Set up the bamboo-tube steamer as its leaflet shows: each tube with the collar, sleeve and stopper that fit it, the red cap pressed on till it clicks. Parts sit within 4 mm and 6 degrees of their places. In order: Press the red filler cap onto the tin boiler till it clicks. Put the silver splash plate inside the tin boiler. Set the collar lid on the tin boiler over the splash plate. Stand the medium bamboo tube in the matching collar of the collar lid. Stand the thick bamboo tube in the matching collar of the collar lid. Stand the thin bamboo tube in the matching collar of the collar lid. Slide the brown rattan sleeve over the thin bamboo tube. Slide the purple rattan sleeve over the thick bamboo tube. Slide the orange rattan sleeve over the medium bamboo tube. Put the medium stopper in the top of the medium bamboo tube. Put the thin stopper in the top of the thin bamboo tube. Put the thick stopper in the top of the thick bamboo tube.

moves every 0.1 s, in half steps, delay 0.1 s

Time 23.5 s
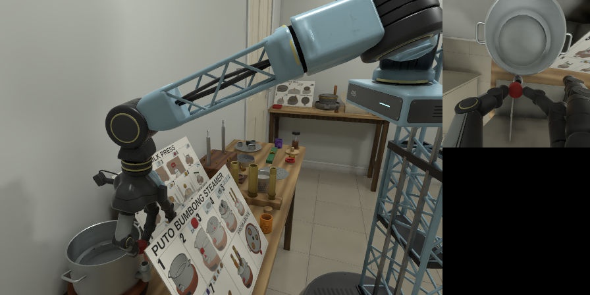C519 R455602377492600503530500595025t500474675i530600675m500522678r470600675e567488367

R502532506
R499532503
R499530503
R500524500e502520499
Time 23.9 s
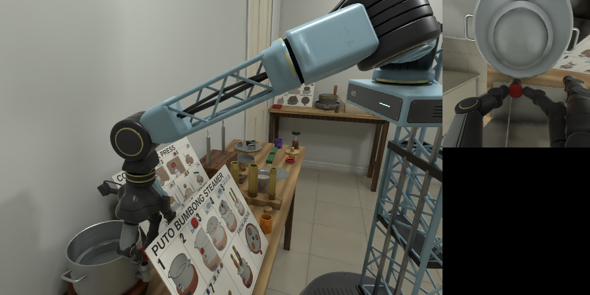C519 R456608378492600503530500595025t500474675i530600675m500522678r470600675e566490367

R500516500
R502512499
R501510502
R501508502
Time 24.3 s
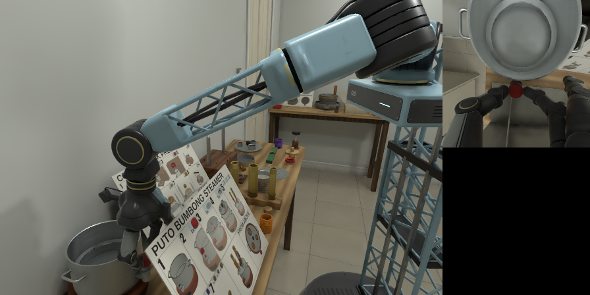C519 R456612378492600503530500595025t500474675i530600675m500522678r470600675e566494367

hold
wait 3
R500502500t500514495m500480492
R500506500t500522491i500501499m500469486r500501499
R499510503t500524490m500465484r500500499
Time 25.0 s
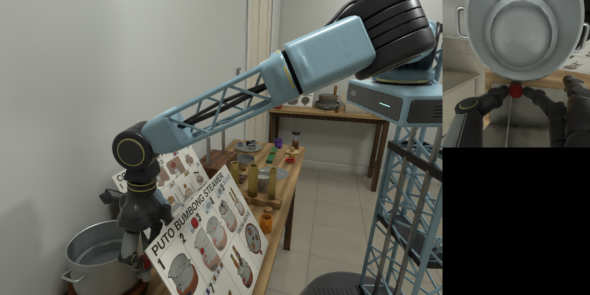C519 R456613378492600503530500595024t500475675i530600675m500522678r470600675e565495368

R499512503t500524490i500499500m500464483r500499500
R500514500i500497501r500497501
R500512500i500496502r500495502
R501514502i500496502
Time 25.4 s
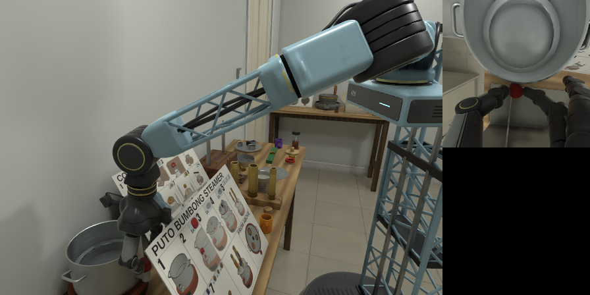C519 R456615378492600503530500595023t500475675i530599675m500522678r470599674e565496368

R501516502
hold
Rt500524490
R501508502m500464483
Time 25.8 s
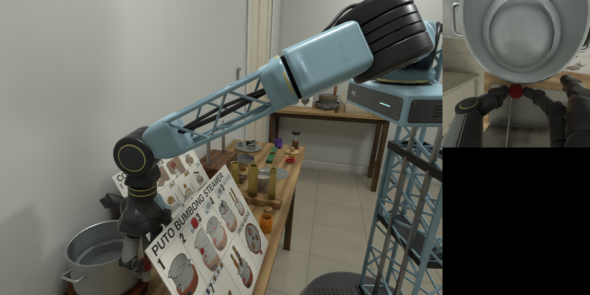C519 R456615378492600503530500595023t500475675i530595676m500522677r470595676e565496368

R501504502i500499500
R501498502
R501494502
hold
R501494502
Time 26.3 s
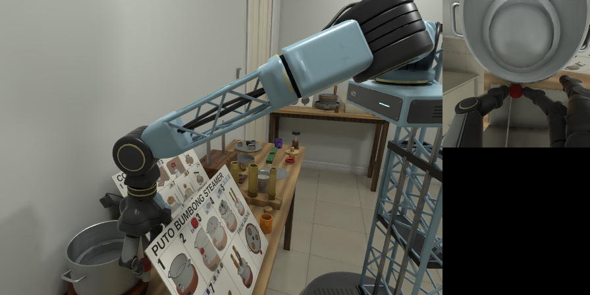C519 R456615378492600503530500595023t500475675i530594676m500521677r470595676e565495368

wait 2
R501496502t500513495m500481493
R501498502t500500499m500499500
Rt500499500m500501500
R500500500
R500500500t500501500m500501500
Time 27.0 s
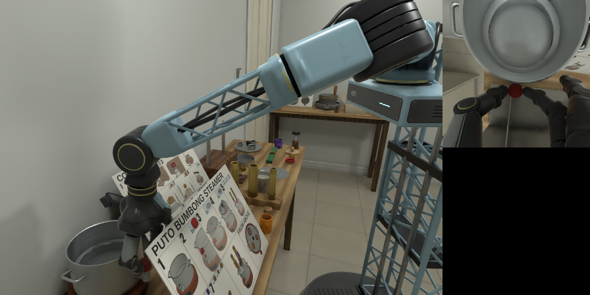C519 R456615378492600503530500595028t500472676i530594676m500523678r470595676e565495368

R500496500t500500499m500501500
R500474500t500496500i500502499m500505500r500502499e508492494
R502450503t500492500i500515492m500510500r500515492
R505428514502506503500i500520489m500508500r500517491
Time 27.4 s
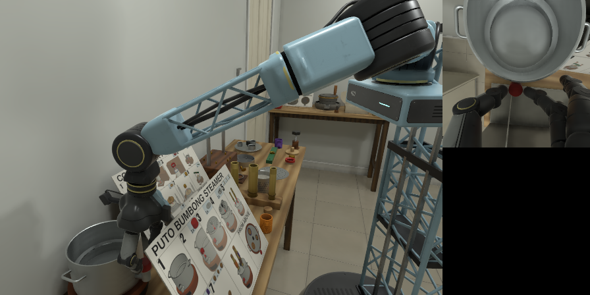C519 R456610378492600503530500595036t500469675i530598675m500528678r470599674e566493367

R508420533502510503500t500496500i500520488r500516490
R516436565502510503500i500515489r500515490e517452493
R523462593502510503500i500511491r500513491e512462496
R528484610504508502500r500509493e504470502
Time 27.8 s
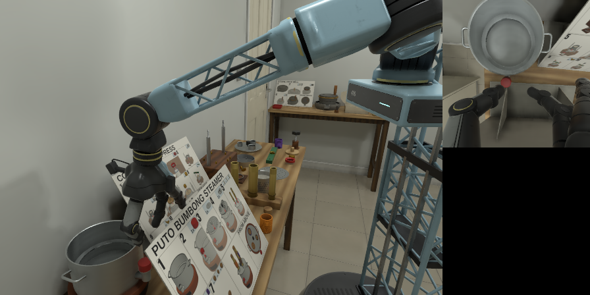C519 R458598387489599504536500593044t500465675i530619662m500533678r470618662e569484366

R527488615504506502500r500504496e494472509
R529494616503506501500i500502498e487476514
R528496614503506501500r500501499e484478516
R530500613504508502500e483480517
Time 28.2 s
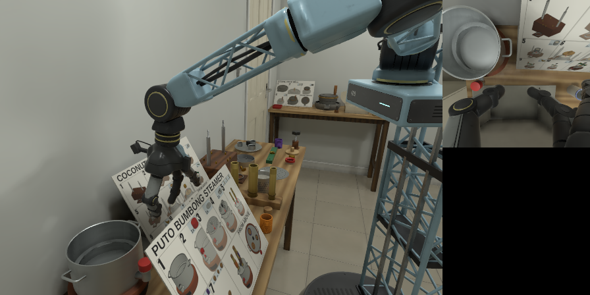C519 R464596411488599506540499592045t500465675i530624657m500533678r470624658e569477367

R529500612502508503500e481486518
R530498613504508502500e478488520
R528498614504508502500e472486527
R529498612504508502500e471488528
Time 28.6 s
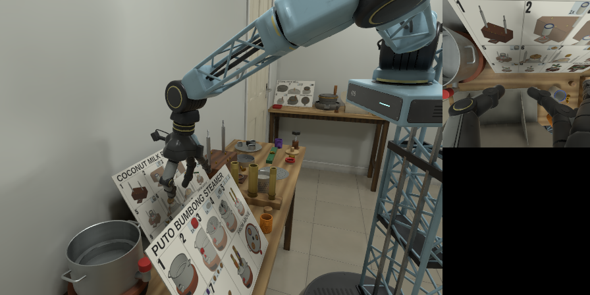C519 R470595437486599508546499589045t500465675i530624657m500533678r470625657e563472373

R533500614503508501500e467488533
R536500611501508502500e467490533
R538500610502508503500e468492532
R541498608504508502500e470494531
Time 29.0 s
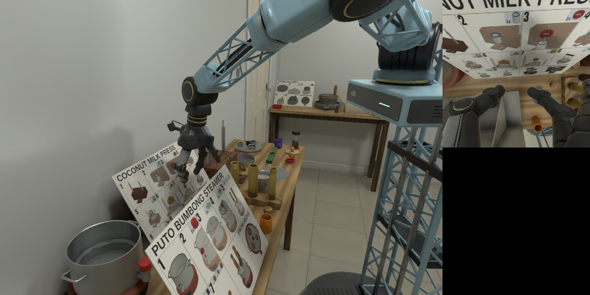C519 R476596458485598510550499587045t500465675i530624657m500533678r470625657e558470378

R545498607504508502500e468494534
R550500607504508502500e466494538
R553498604502508503500e465494541
R558498601502508503500e467498540
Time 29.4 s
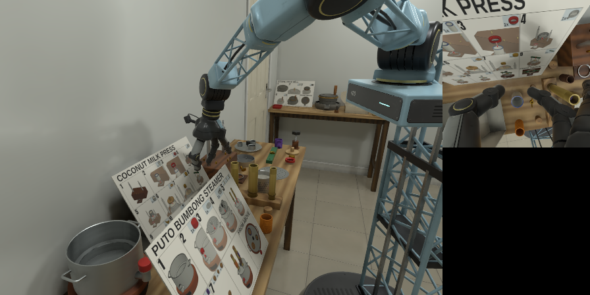C519 R486595480483598513555498584045t500465675i530624657m500533678r470625657e551468386

R561500599504508502500e467502540
R565500596504508502500e466504543
R568498594501508502500e465506544
R573498591501508502500e464510547
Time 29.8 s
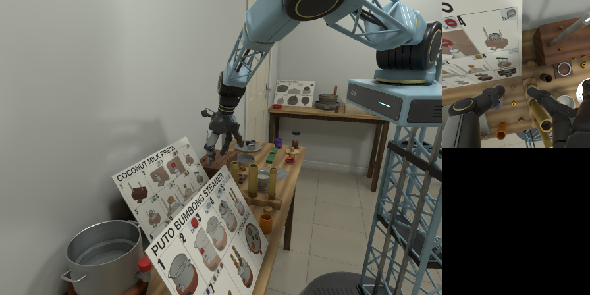C519 R499595501482597515559498581045t500465675i530624657m500533678r470625657e543468395

R574498590504508502500e465512548
R578500587504508502500e465516548
R581500585502508503500e463520552
R584500583501508502500e462522561
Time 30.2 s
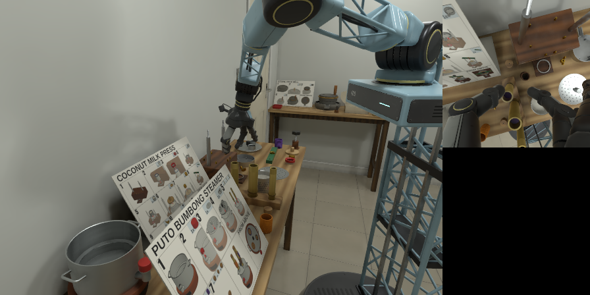C519 R514595519481597518563498577045t500465675i530624657m500533678r470625657e536471405

R585500580503508501500e463524562
R585500580504508502500e463526569
R586500579502508503500e462528578
R586500579501508502500e462530582
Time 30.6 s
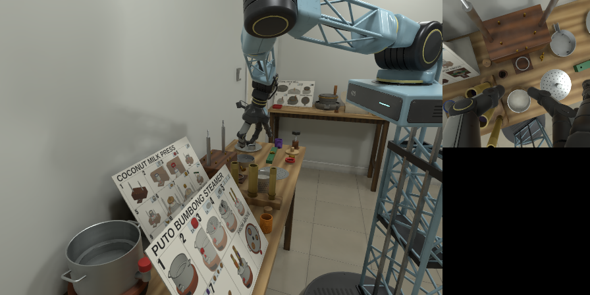C519 R532595536480596520568499574045t500465675i530624657m500533678r470625657e528475419

R585500580501508502500e463532591
R584506578502508503500e465536597
R584516578502508503500e468544605
R581532575504508502500e476560609
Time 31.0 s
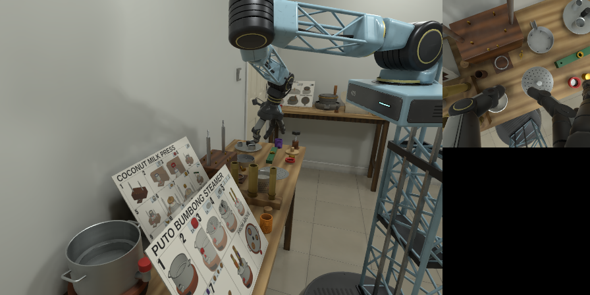C519 R551596555479595523572499569045t500465675i530624657m500533678r470625657e519485444

R576546571504510502500e482568607
R565568559502510503500e487578597
R552586547502512503500
R534596532502510503500e499588552
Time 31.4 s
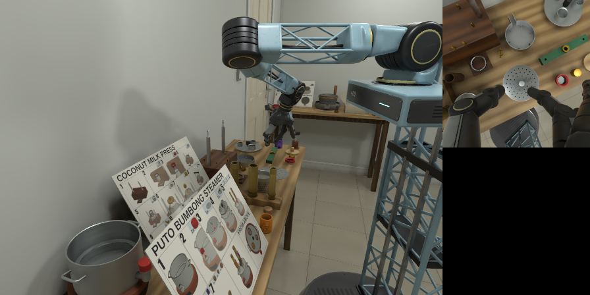C519 R564607567479594525576500565045t500465675i530624657m500533678r470625657e516496461

R519594516504508502500e505580528
R508576504504506502500e507564510
R503554501e503542498
R502528499501502502500
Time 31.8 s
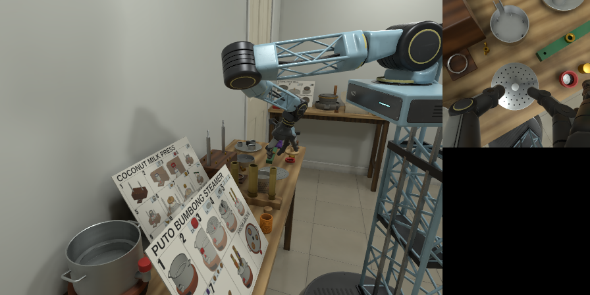C519 R568625570478594528579500561045t500465675i530624657m500533678r470625657e516512469

R499510498
hold
hold
R497516499502502499500
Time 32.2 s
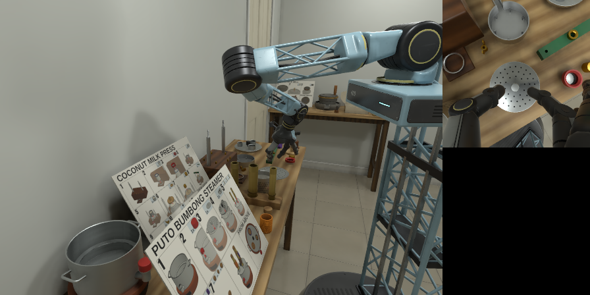C519 R568627570478593528580501560045t500465675i530624657m500533678r470625657e517515469

R496536498
R496550498
R499552498e505538497
R500546500e505536497
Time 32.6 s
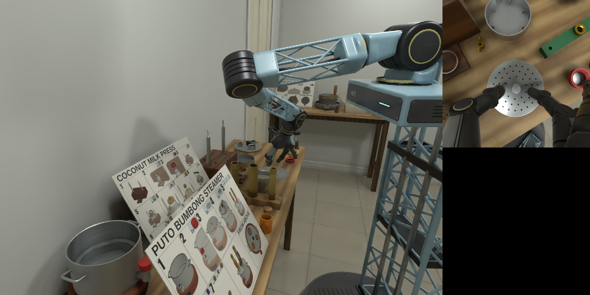C519 R567635570478593529580500560045t500465675i530624657m500533678r470625657e517518469

R500536500e503526498
R500518500e503514501
Re501506497
hold
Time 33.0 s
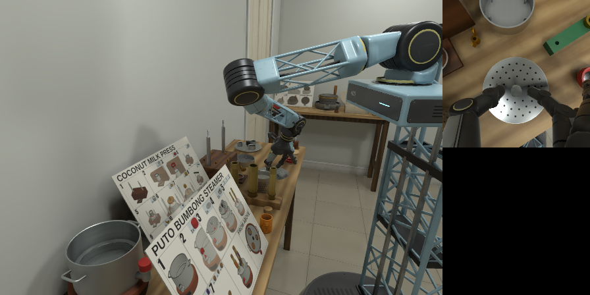C519 R567641570478593529580500560045t500465675i530624657m500533678r470625657e518524469

hold
Rt500510500i500502499m500491500r500502498
Rm500486496
R500500500m500485496
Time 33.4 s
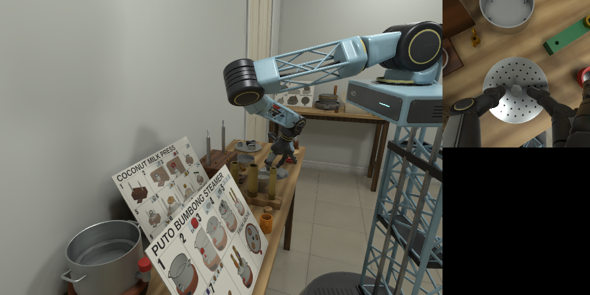C519 R567641570478593529580500560037t500469676i530626656m500529678r470625656e518524468

Rm500486495
Rm500486494
Rt500502500m500486494
R500500500t500504501m500487494
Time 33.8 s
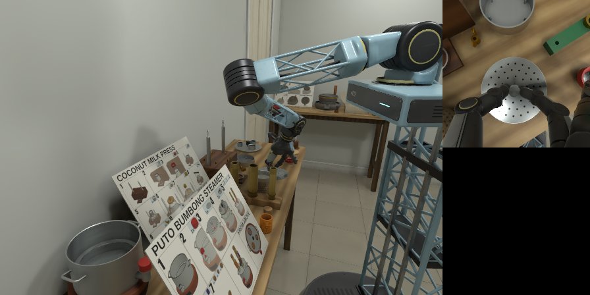C519 R567641570478593529580500560020t500473676i530626655m500516673r470626655e518524469

Rt500506500m500487494
Rt500509500m500487494
Rt500512498
Rt500514496
hold
R500496500
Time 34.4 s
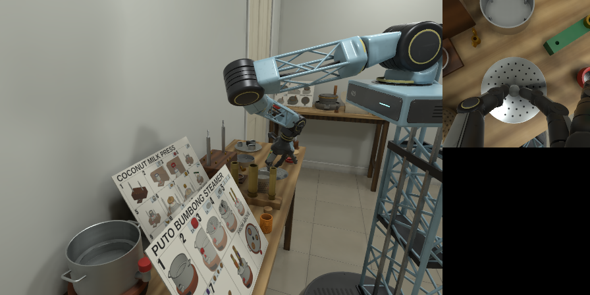C519 R567641570478593529580500560018t500474677i530626656m500516673r470626655e518524469

R500476500
R500452500
R500422500499498498500e490444492
R500400500e490432490
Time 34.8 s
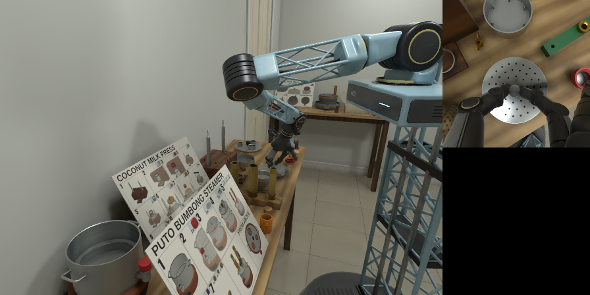C519 R567634570478593529580500560018t500474677i530626656m500516673r470626655e517520468

R499388498500496500500e492424489
R495386496500496500500e495414489
R483390485500496500500e496410469
R468398471500496500500e502406447
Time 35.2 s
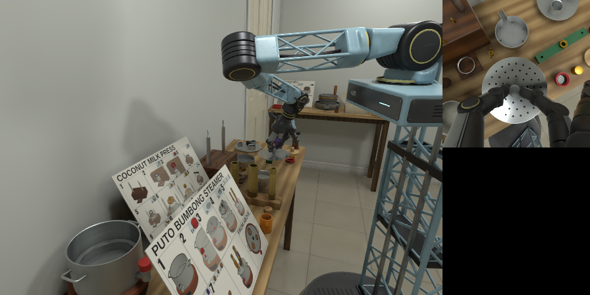C519 R565609569478593529579500562018t500474677i530626656m500516673r470627655e516500464

R448414453500496500500e509410418
R433434439500496500500e517418398
R422452430499496498500e525430385
R419466425499496498500
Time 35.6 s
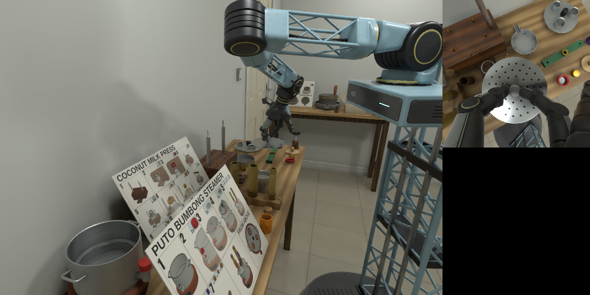C519 R555595559477593528577500564018t500474677i530626656m500516673r470627655e517487450

R416480424500496500500
R415486423e541454398
R413490424498496501500e540460404
R414490421
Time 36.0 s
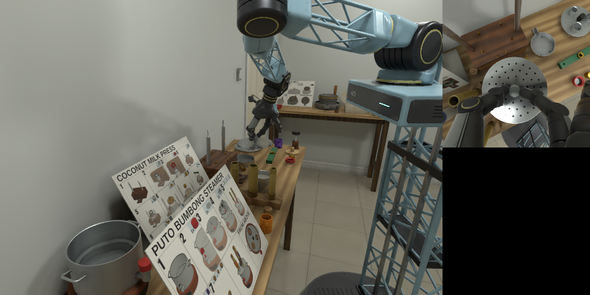C519 R537591543477593528576499565018t500474677i530626656m500516673r470627655e525475427

R415492423500496500500
R415492423e547462428
R415492423500496500500e545468432
R414490421e545468442
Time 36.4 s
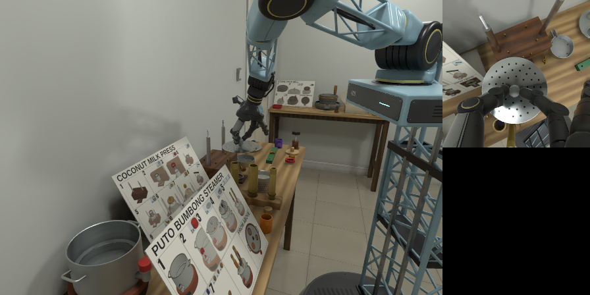C519 R520589526477593527574499567018t500474677i530626656m500516673r470627655e534467410

R417490419499496503500
R421492418499496503500
R423492414500496500500e541474457
R424490412500496500500e541480457
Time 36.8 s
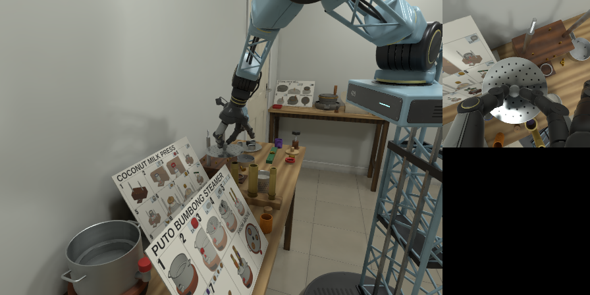C519 R503587509475593526572500569018t500474677i530626656m500516673r470627655e543460399

R427490409e539486458
R432490409498496501500e538490459
R435492406e538496459
R438492404501496502500e538502459
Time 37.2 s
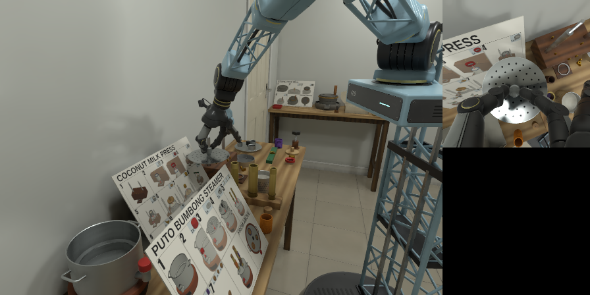C519 R488586490475593525571500571018t500474677i530626656m500516673r470627655e552457390

R442492399501496502500e540508455
R445490397498496501500e540514453
R450492396498496501500e538518457
R453492397500496500500e538522457
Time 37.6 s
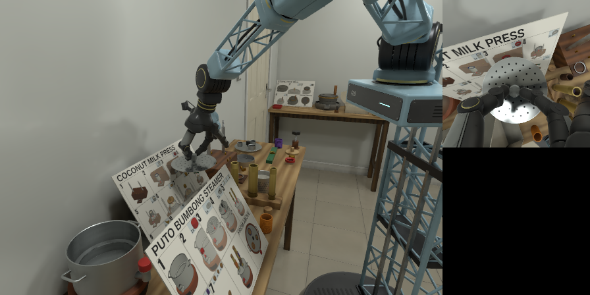C519 R475584466474593525569500573018t500474677i530626656m500516673r470627655e562459379

R456492394500496500500e538522459
R459490392498496501500e539528458
R464490391498496501500e539526461
R467492389500496500500
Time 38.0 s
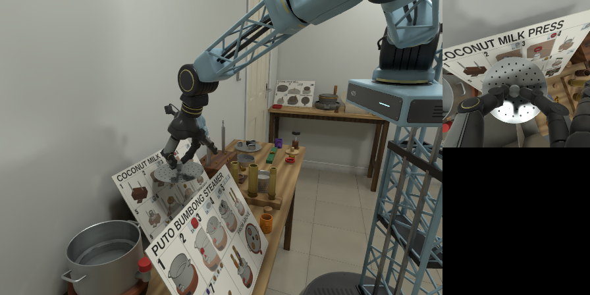C519 R466582444474593524567500574018t500474677i530626656m500516673r470627655e570466370

R467490389500496500500
R468492391498496501500e531530471
R468492391498496501500
R468492391
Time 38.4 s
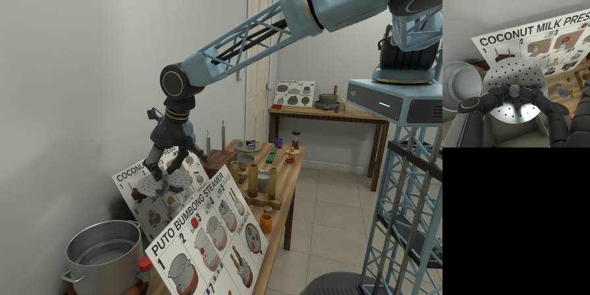C519 R460580421473593524565499576018t500474677i530626656m500516673r470627655e577472363

R467492389498496501500
R470494390498496501500e511532485
R470496390e510538486
R468498388498496501500e503538491
